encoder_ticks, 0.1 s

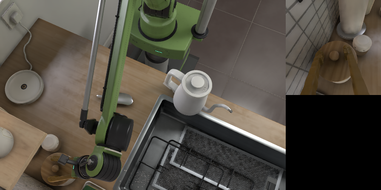R joints -13 31 121 -50 80 -97, 868 -12 112, 32 -69 -64, -91 -42 0, 50. Torso joints 172. Camera 791 294 1004, -31 -16 -94, -45 90 -1
1905,2405,3424,1484,2960,941,50,172

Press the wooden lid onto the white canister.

1892,2386,3407,1483,2969,949,58,172
